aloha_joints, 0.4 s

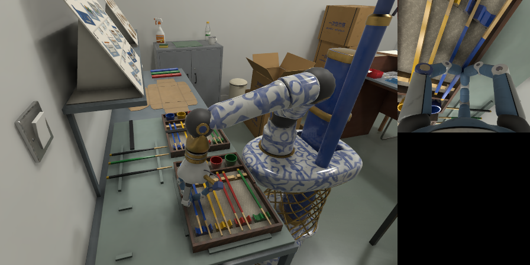R joints -72 47 -69 90 50 67 -2, 523 264 50, 14 8 -99, 99 -4 14, 3, tips 0 -13 132, 8 5 131, -4 5 131. Torso joints 417. Base. Camera 608 693 569, -21 -81 -54, -97 25 0
[-1.264, 0.814, -1.196, 1.570, 0.873, 1.167, -0.041, 0.02, 0.000, -0.013, 0.132, 0.008, 0.005, 0.131, -0.004, 0.005, 0.131, 0.417, 0.000, 0.000, 0.000]

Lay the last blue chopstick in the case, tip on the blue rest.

[-1.262, 0.834, -1.182, 1.576, 0.874, 1.143, -0.046, 0.00, 0.000, -0.002, 0.124, -0.003, -0.002, 0.122, 0.004, -0.005, 0.123, 0.417, 0.000, 0.000, 0.000]
